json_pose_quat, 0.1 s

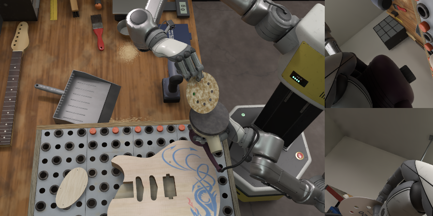R 558 -245 536, 12 80 -59, 9 58 81, 0, tips 19 44 121, 20 56 124, 7 48 68, -12 46 60. L 596 -193 351, 82 -58 0, 58 82 0, 25, tips 14 -24 132, 24 -70 134, 6 -61 134, -10 -80 130. Camera 1065 -9 1342, -41 -27 -87, -65 76 7
{"right": {"position": [0.558, -0.245, 0.536], "rotation": [0.032, 0.067, 0.889, 0.452], "gripper": 0.000, "thumb": [0.019, 0.044, 0.121], "index": [0.020, 0.056, 0.124], "middle": [0.007, 0.048, 0.068], "ring": [-0.012, 0.046, 0.060]}, "left": {"position": [0.596, -0.193, 0.351], "rotation": [0.675, 0.212, 0.673, -0.216], "gripper": 0.025, "thumb": [0.014, -0.024, 0.132], "index": [0.024, -0.070, 0.134], "middle": [0.006, -0.061, 0.134], "ring": [-0.010, -0.080, 0.130]}}

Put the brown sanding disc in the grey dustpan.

{"right": {"position": [0.564, -0.271, 0.538], "rotation": [0.045, 0.103, 0.890, 0.441], "thumb": [0.019, 0.054, 0.118], "index": [0.021, 0.046, 0.118]}, "left": {"position": [0.595, -0.193, 0.353], "rotation": [0.670, 0.215, 0.677, -0.214], "gripper": 0.010, "thumb": [0.015, -0.058, 0.122], "index": [0.022, -0.048, 0.127], "middle": [0.005, -0.051, 0.130], "ring": [-0.011, -0.075, 0.130]}}
